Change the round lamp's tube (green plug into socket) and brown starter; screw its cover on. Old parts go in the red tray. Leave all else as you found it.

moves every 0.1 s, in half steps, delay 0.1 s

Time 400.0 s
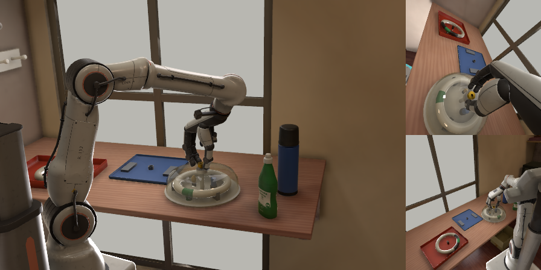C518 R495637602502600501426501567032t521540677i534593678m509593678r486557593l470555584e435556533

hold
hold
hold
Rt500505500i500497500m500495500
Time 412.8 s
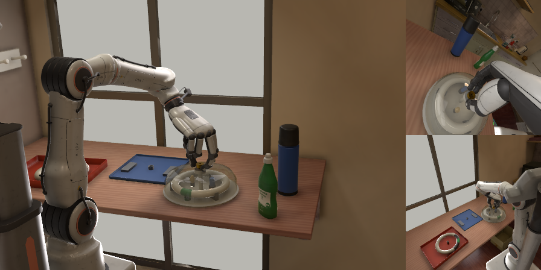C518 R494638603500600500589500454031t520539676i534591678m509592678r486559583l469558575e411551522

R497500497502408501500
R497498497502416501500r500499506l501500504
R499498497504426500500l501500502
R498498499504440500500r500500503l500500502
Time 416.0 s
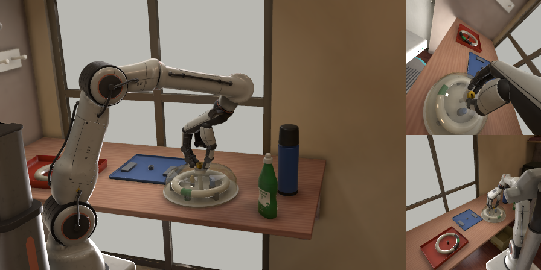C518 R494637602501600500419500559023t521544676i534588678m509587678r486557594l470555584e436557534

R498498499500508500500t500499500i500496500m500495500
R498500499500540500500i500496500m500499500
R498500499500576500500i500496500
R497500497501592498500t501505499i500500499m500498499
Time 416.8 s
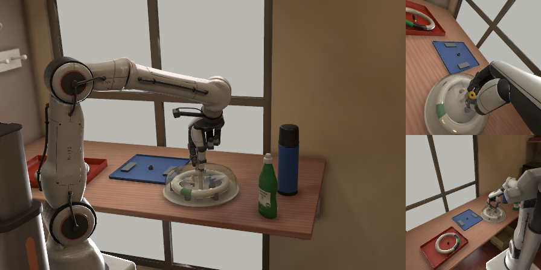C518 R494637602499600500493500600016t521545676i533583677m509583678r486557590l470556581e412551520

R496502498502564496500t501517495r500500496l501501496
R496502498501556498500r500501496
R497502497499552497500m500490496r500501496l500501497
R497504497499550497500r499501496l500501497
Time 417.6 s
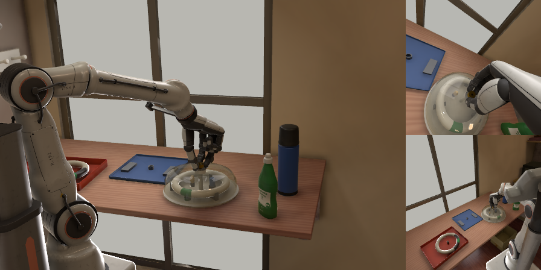C518 R494637602500600502568499573016t521546676i534583677m509584678r486558581l469559573e397553508

R497504497498544499500t500515496i498493498r500502499l500501499
R499504497498546499500
R499504497498546499500
R499504497497546501500r500502499
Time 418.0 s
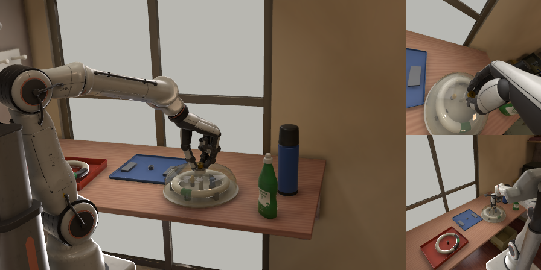C518 R493637603501600502589498546016t522546676i533583678m509584678r486560580l469560572e399553506

R499502497497552501500
R499502497498564499500
R499502497498576499500
R499502497497588501500
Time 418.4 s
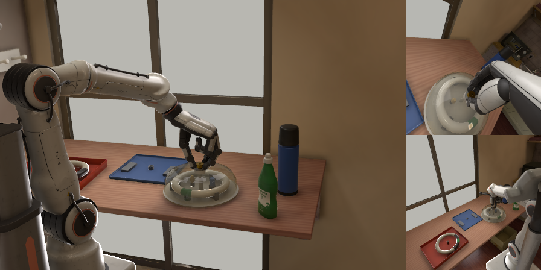C518 R493637603501600503600499505016t522547676i533583678m509584678r486561579l469560572e405552512

R501500498497596501500
R500500500497600501500
R500500500497600501500
R500498500497600501500
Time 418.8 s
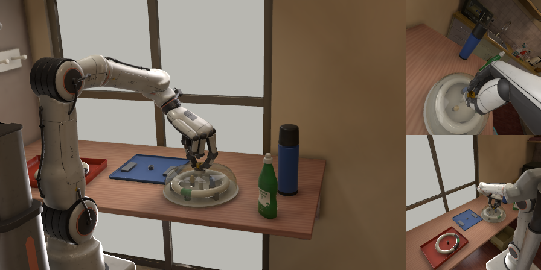C518 R493637603502600503578500438016t522546676i533583678m509583678r486561579l469560572e416552531

R500498500497596501500
R500500500498566504500t498516495i499492497
R500498500498528504500
R498498499
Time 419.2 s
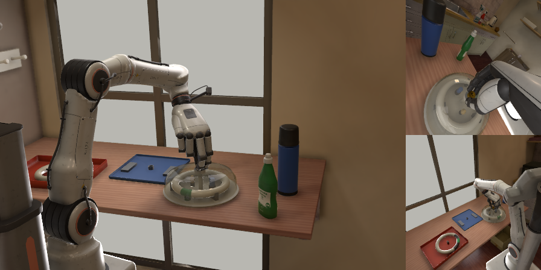C518 R494638603502600501532500405016t521546676i534582678m509583678r486561579l469560572e425557544

hold
hold
hold
Rt499510497i499495498m500494498
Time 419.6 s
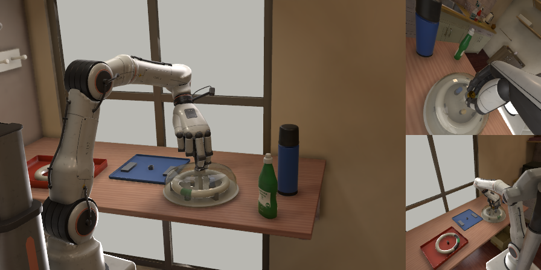C518 R494638603502600500531500405015t521546676i534582677m509583678r486561579l469560572e425557545

R498498499500498500500t500502500i500499500m500498500
Rt500499500i500501500m500501500
R498498499500492500500t500499500i500501500m500501500
R498498499502458501500t499498499i500502499m500502499
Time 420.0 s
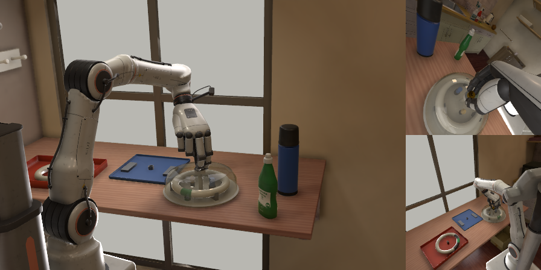C518 R493638603502600500534500406019t522544677i534584678m509585679r486561579l469560572e425557544

R499500497502422501500t500498500i500502500m500502500
R497498497500404500500t500494500i500507500m500509500r500499502l500499502
R499498497500398500500t500497500i499507500m500510500r500500505l501496504
R499500497503398499500t500498500i499505500r500499506l500498506
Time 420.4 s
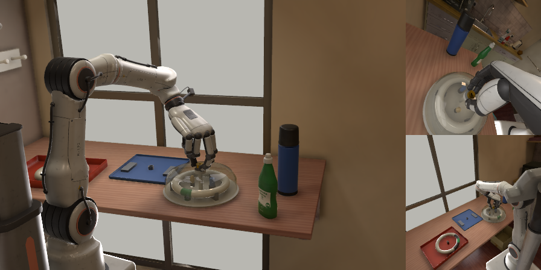C518 R493638603500600500584500446030t521540676i534591677m509592678r486561582l469558574e414552527

R499500497503402499500m500502500r500495507l501497505
R497498497503410499500m500499500r500496506l501499507
R499498497503418499500m500498500r500498506l501499506
R499498497503428499500r500501505l500501504
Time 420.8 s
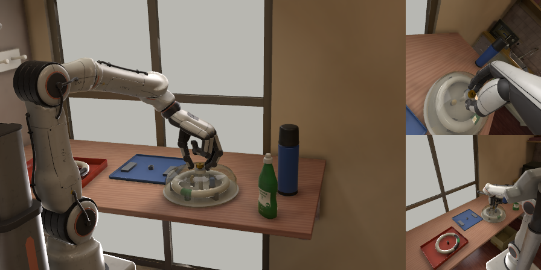C518 R493638603500600500599500512032t521540676i533592678m509594678r486557590l470555582e404552510

R499498497503442499500r500500503l501500502
R501498498504450500500r500500502
R501498498504454502500
R501498498502454501500
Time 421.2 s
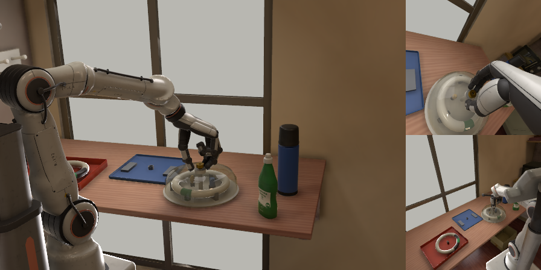C518 R493638602500600500587500550032t521540676i533592678m509593678r486557594l470555584e398553506

R501498498502454501500
R503498499502456501500
R503498499502458501500
R501500498502458501500
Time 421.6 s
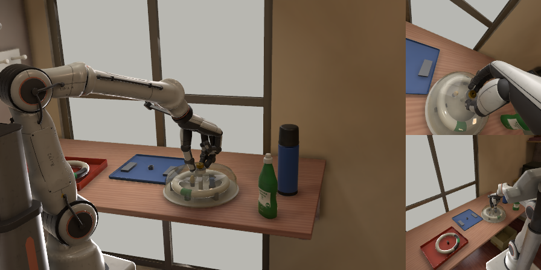C518 R493638602500600500565500576032t521540676i533592678m509593678r486557594l470555585e398552509

R501498498502454501500
R502498501502452501500
R502498501504450502500
R503498499503448503500
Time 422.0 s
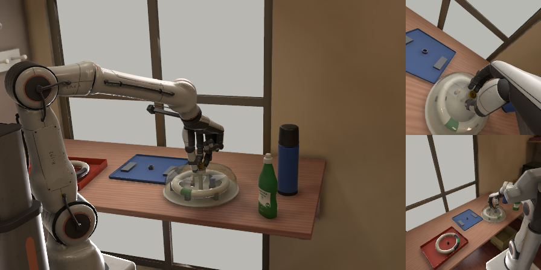C518 R493637602501600500535499594032t521540676i533592678m509593678r486557594l470555585e402552513

R503498499501442503500
R502498501499434502500
R500498500501428503500
R503500499501422503500
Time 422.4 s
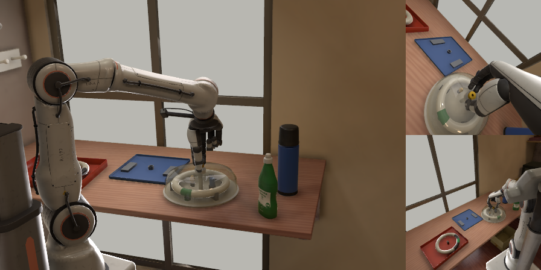C518 R493637602502600501487500599032t521540676i533592678m509593678r486557594l470555585e414551521

R503500499498414504500
R503500499498408504500
R502500501498406504500
R502500501497430503500
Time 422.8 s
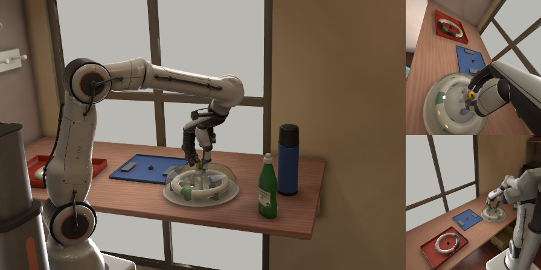C518 R494637602502600502428500569032t521540676i533592678m509593678r486557594l470555585e432555531

R500500500497468503500
hold
hold
R500498500i500501500
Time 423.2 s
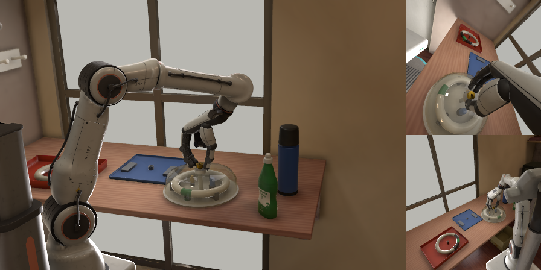C518 R494638602501600500419501558032t521540676i533592678m509593678r486557594l470555585e436557534

Rt500505500i500497500m500495500
hold
R499500497500502500500i500496500m500495500
Rt500499500i500496500m500495500
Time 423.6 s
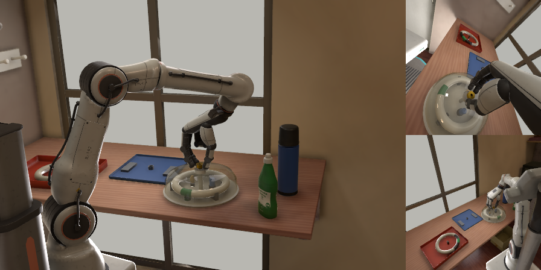C518 R494638602501600500419501559024t521543677i533589678m509588678r486557594l470555585e436557535

R498498499500502500500m500495500
R498498499500508500500i500496500m500495500
R498498499500540500500i500496500m500495500
R499500497500576500500i500496500m500499500
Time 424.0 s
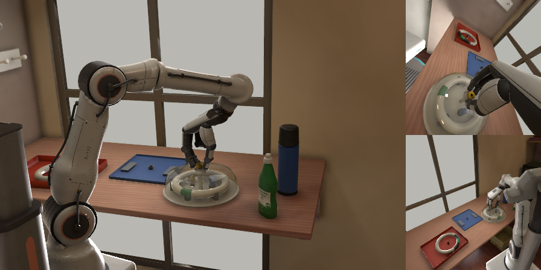C518 R494638603500600500427500569021t521542677i533585678m509583678r486557594l470555585e434556533

R497500497501592498500i500496500m500501500
R497500497501594498500i500496500
R497500497502588496500i500496500
R500502496502580496500i500496500
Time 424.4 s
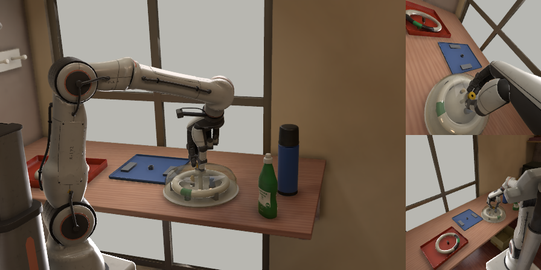C518 R493637603499600500486500599020t521542677i534580678m509585678r486557594l470555585e416551522

R500504496502572496500t500503500i500501500m500498499
R502504496502564496500t501509498i499498499m500494498r500500498l500500498
R502504496500556496500t501515497i499495498m499491497r500500496l500500496
R500504496499550497500t501517495i498492497m499489496r500500496l501500496
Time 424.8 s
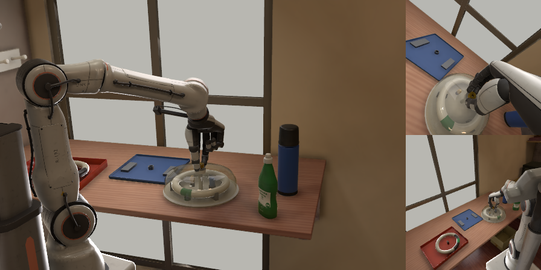C518 R493637603499600501534499594016t522546676i534580678m509586678r486557592l470556583e403552514

R500504496499550497500r500500496l501501496
R500504496498548499500i498491497m500489496r500500496l501501496
R500504494498544499500r500500496
R500504494498544499500r500501496l500501497
